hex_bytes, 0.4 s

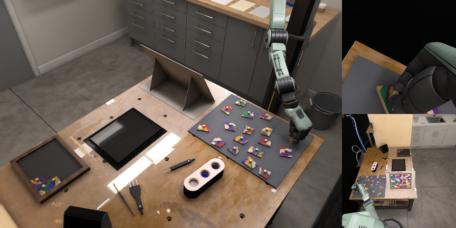R 590 987 877, 0 100 0, 57 0 -82, 0, tips 19 43 149, 21 71 150, 8 53 88, -13 48 78. Base. Camera 1027, 0 69 72, 100 0 0

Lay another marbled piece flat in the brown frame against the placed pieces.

8027F967C800800800FFF8008008008008008008008008008008007F4800800800
